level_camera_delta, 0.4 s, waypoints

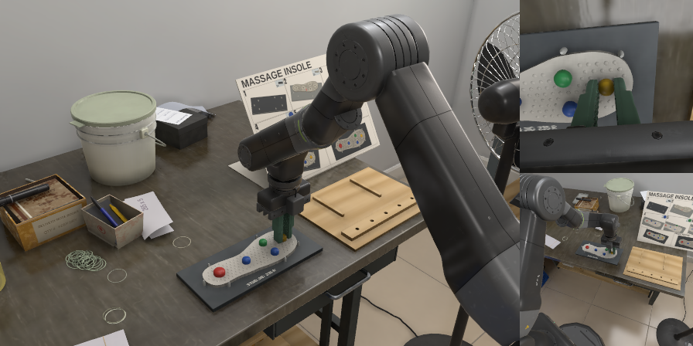R 53 693 916, 0 100 0, 77 0 63, 16. Base. Camera 1473, 0 51 86, 100 0 0

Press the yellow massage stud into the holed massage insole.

R500500500500500500513 B500500500
